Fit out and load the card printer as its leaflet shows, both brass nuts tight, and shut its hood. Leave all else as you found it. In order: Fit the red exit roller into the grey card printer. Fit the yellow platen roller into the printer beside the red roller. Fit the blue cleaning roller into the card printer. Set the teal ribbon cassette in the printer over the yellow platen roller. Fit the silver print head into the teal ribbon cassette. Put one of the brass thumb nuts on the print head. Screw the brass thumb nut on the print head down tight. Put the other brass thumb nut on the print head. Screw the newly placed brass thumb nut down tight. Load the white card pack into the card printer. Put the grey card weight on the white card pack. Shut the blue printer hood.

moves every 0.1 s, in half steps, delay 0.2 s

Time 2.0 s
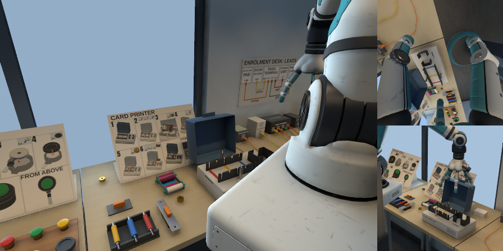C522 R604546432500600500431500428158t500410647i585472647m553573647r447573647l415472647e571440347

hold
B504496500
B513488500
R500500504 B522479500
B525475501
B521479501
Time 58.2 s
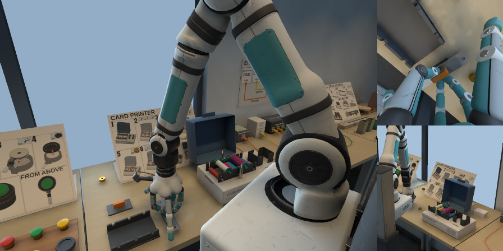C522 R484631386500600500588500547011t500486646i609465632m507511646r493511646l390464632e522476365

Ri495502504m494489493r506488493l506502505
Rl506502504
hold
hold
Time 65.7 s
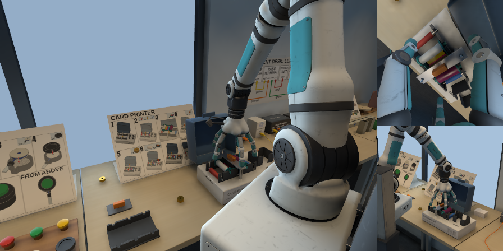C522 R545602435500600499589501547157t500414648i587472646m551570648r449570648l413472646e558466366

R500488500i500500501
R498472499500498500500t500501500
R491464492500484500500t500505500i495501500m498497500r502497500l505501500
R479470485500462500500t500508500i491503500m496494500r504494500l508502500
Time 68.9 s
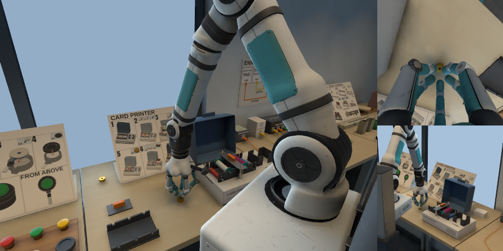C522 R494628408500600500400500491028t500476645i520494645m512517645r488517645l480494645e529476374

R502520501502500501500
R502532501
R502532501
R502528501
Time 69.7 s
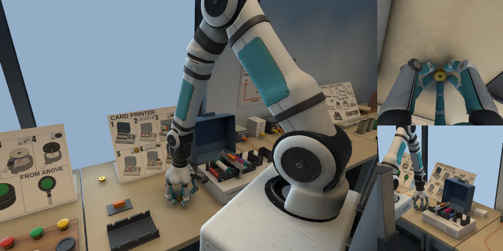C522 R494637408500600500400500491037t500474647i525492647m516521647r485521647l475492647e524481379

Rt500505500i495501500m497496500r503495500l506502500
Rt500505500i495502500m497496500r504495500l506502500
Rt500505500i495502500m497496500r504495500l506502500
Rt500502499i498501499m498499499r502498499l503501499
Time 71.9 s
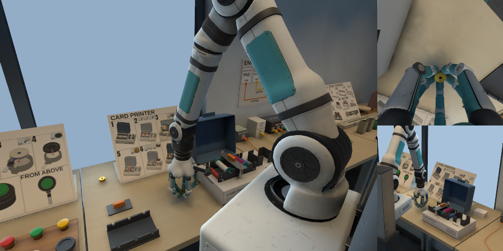C522 R498628409500600500402500481021t500482646i518494646m512515646r489514647l484495647e531475374

R598426519501432498500
R601434522499432497500
R605446524499432497500
R608458526501432498500
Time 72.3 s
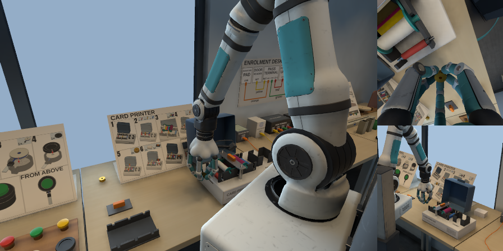C522 R517611412499600500420500440021t500482646i517494646m512515646r490514647l484495647e549466362

R610468527501434498500
R606474526499436497500
R583490522499450497500
R556508515501466498500
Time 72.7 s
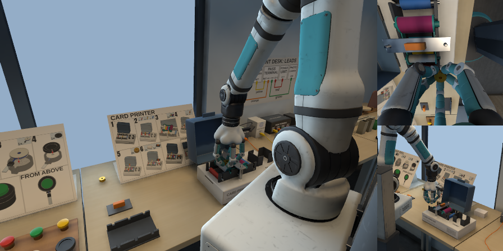C522 R540602418499600500458500409021t500482646i517494646m512515646r490514647l484495647e559463353

R528512508501482498500
hold
Ri485505492r509487491l515503491
hold
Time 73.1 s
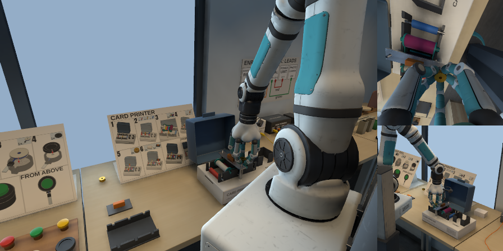C522 R552602421499600500484500401021t500482646i517494646m512515646r490514647l484495647e561463354

hold
hold
hold
R500500500
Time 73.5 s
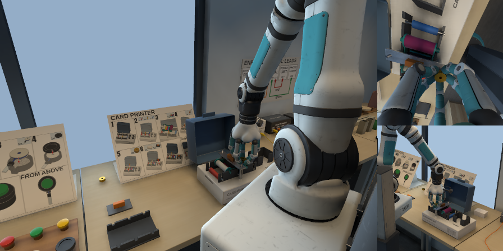C522 R552602421500600500485500401020t500482646i518494646m511515646r489514646l484494646e561463354

hold
hold
Ri485503492r511489492l514505492
hold
R502500501
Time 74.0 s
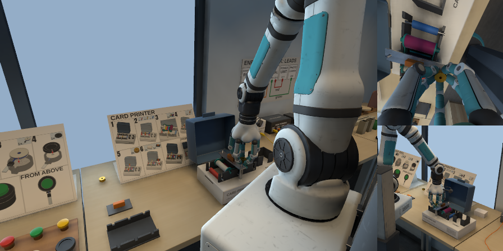C522 R552602421500600500485500401020t500482646i518494646m511515646r489514646l484494646e561463354

R501504503
R498508503
R499512502
R500514500
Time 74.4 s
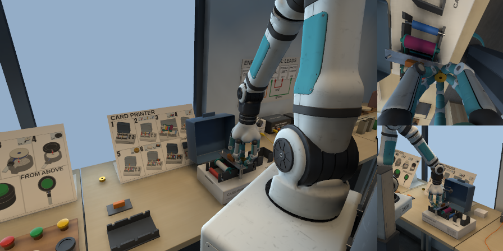C522 R552602421500600500485500401021t500482646i518494646m512515646r490514647l484495646e561463354

R502516501
R500512500m489488491r509488491
R501506498
hold
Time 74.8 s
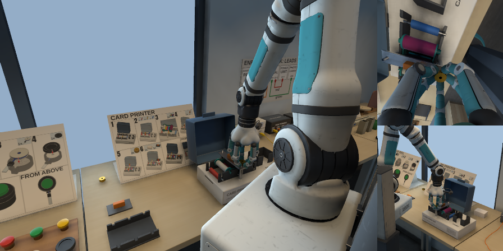C522 R552606421500600500485500401021t500482646i518494646m512515646r490514647l484495646e560464358

hold
R503498499500544500500
R503496499500588500500
R503496499500606500500
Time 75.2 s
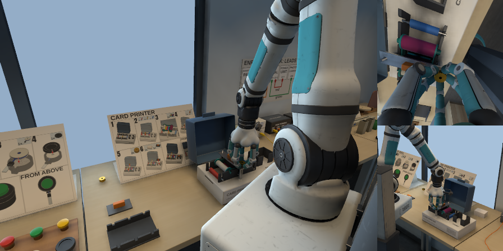C522 R552606421500600500485500401021t500482646i517494646m512515646r489514646l484495646e560464358

R503496499500608500500i486505492m489489492r510487492l516503492
R503496499500608500500
R501496498500608500500
R501496498500608500500
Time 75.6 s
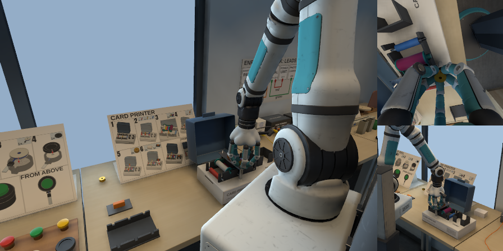C522 R552606421500600500424500435021t500482646i517494646m512515646r489515646l483495647e560464358

R501498498500608500500
R501498498500608500500
R501496498500608500500
R501498498500608500500
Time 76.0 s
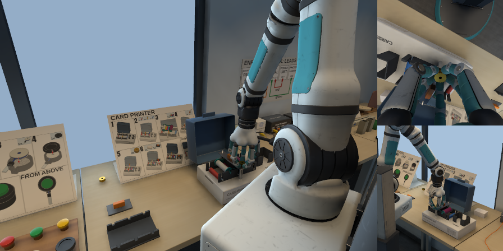C522 R552606421500600500400500509021t500482646i517494646m511515646r489514647l483495647e560464358

R501498498500608500500
R501496498499608502500
R501496498499608502500
R501498498500608500500
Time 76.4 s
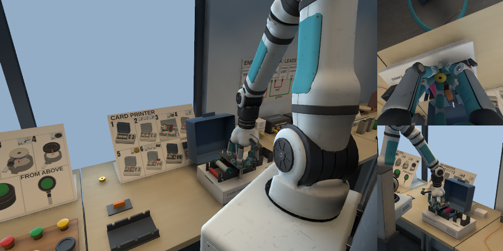C522 R552606421501600500437500578021t500482646i517494646m511515646r489514647l483495647e560464358

R501498498500608500500
R501496498500608500500
R502496501500608500500
R502498501502608501500
